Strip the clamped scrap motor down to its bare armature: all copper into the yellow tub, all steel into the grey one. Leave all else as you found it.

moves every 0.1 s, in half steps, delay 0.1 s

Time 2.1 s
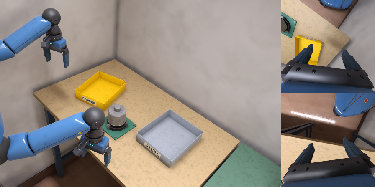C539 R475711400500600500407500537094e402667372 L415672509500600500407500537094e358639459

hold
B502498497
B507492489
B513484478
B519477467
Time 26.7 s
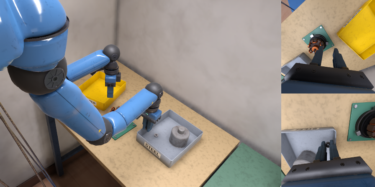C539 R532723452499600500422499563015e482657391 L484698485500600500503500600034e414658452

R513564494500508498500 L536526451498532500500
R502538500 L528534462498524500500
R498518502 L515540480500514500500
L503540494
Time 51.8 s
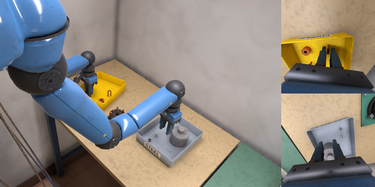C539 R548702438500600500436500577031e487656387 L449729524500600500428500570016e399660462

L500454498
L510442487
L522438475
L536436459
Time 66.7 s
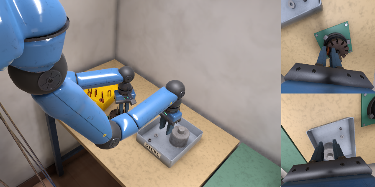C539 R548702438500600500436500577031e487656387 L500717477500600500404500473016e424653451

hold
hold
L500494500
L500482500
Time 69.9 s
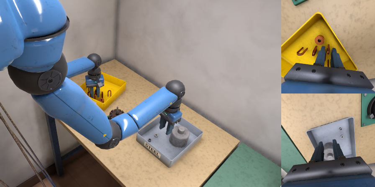C539 R548702438500600500436500577031e487656387 L458729519500600500404500473022e403659462

L498500500
L498492500
L500476500
L500454500
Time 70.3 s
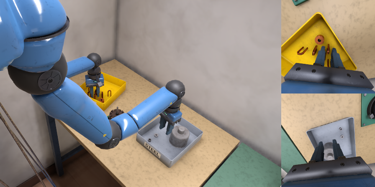C539 R548702438500600500436500577031e487656387 L458728519500600500404501473022e403659462

L500434500
L500426498
L500424498
L500434500
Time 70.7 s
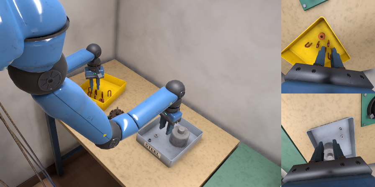C539 R548702438500600500436500577031e487656387 L458711519501600500404501473022e402660461

L500454502
L500474500
L500490500
hold
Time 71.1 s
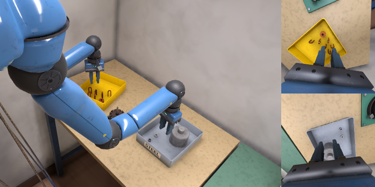C539 R548702438500600500436500577031e487656387 L458704519500600500404501473022e403659462

hold
hold
hold
hold
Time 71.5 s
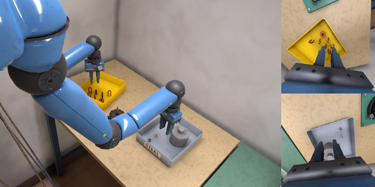C539 R548702438500600500436500577031e487656387 L458704519500600500404500473022e403659462

hold
hold
hold
hold
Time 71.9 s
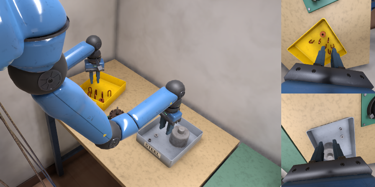C539 R548702438500600500436500577031e487656387 L458704519500600500404500473022e403659462

hold
hold
hold
hold
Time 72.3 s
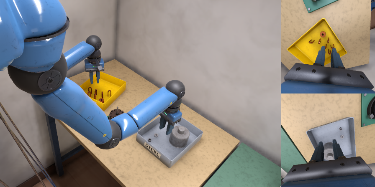C539 R548702438500600500436500577031e487656387 L458704519500600500404500473022e403659462

hold
hold
hold
hold
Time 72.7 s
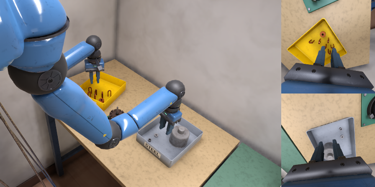C539 R548702438500600500436500577031e487656387 L458704519500600500404500473022e403659462

hold
hold
hold
hold
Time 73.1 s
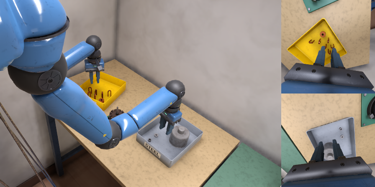C539 R548702438500600500436500577031e487656387 L458704519500600500404500473022e403659462

hold
hold
hold
hold
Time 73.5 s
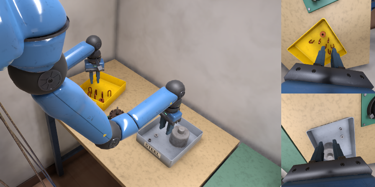C539 R548702438500600500436500577031e487656387 L458704519500600500404500473022e403659462

done
